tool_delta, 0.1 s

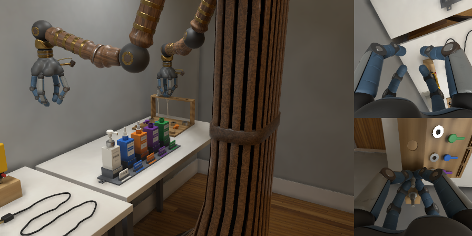R -60 512 2146, 0 100 0, -95 0 -30, 10, tips 0 -14 178, 15 0 179, 0 15 179, -15 0 179. L -527 358 1379, 0 100 0, 99 0 -10, 50, tips 0 35 178, 34 0 179, 0 -35 179, -35 0 179. Base. Camera 698, 0 30 95, 100 0 0

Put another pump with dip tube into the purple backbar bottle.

R500500486500500500490t500511494i483500490m500482490r518500489 L500500500500500500501i500500500m500500500r500500500 B500500500
